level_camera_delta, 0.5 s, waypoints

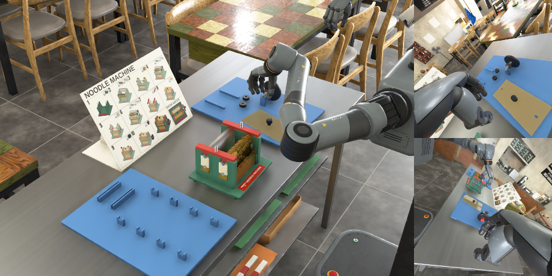R 534 893 2004, 1 100 1, -82 1 -57, 31, tips 17 23 123, 26 70 125, 6 70 125, -15 70 121. L 204 974 1611, 1 100 -1, 48 -1 -87, 35, tips 16 -21 123, 26 -72 125, 6 -72 125, -15 -73 121. Base. Camera 1172, 0 59 81, 100 0 0

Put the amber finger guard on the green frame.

R500500500500500500500t500500500i500500500m500500500r500500500 L541562565500470501501t500500500i500500500m500500500r500500500 B500500500
